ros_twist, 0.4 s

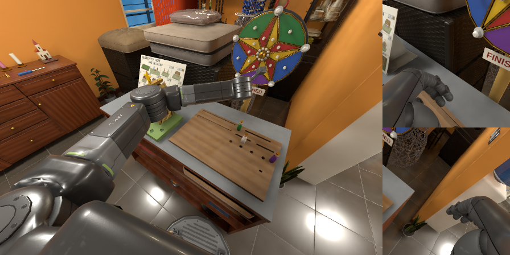R 383 -398 460, 0 0 -100, 98 -17 0, 96, tips 15 -12 123, 21 106 124, 4 106 125, -13 107 122, -28 104 102. L 657 -5 228, 42 -39 -82, -68 -73 0, 38, tips 15 -20 125, 24 -73 125, 6 -73 125, -10 -40 66, -21 -39 59. Base. Head 20 46. Camera 74 25 606, 64 24 -73, 34 -94 -1

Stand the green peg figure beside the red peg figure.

right_twist: {linear: {x: 0.000, y: 0.000, z: 0.000}, angular: {x: 0.00, y: 0.00, z: 0.00}}
right_gripper: {position: 0.096}
right_thumb: {thumb_x: 0.000, thumb_y: 0.000, thumb_z: 0.000}
right_index: {index_x: 0.000, index_y: 0.000, index_z: 0.000}
right_middle: {middle_x: 0.000, middle_y: 0.000, middle_z: 0.000}
right_ring: {ring_x: 0.000, ring_y: 0.000, ring_z: 0.000}
right_little: {little_x: 0.000, little_y: 0.000, little_z: 0.000}
left_twist: {linear: {x: 0.027, y: -0.111, z: -0.156}, angular: {x: -0.03, y: -0.03, z: 0.00}}
left_gripper: {position: 0.039}
left_thumb: {thumb_x: 0.000, thumb_y: 0.000, thumb_z: 0.000}
left_index: {index_x: 0.000, index_y: 0.000, index_z: 0.000}
left_middle: {middle_x: 0.000, middle_y: 0.000, middle_z: 0.000}
left_ring: {ring_x: 0.000, ring_y: 0.000, ring_z: 0.000}
left_little: {little_x: 0.000, little_y: 0.000, little_z: 0.000}
cmd_vel: {linear: {x: 0.000, y: 0.000}, angular: {z: 0.000}}
head: {pan: 0.00, tilt: 0.00}
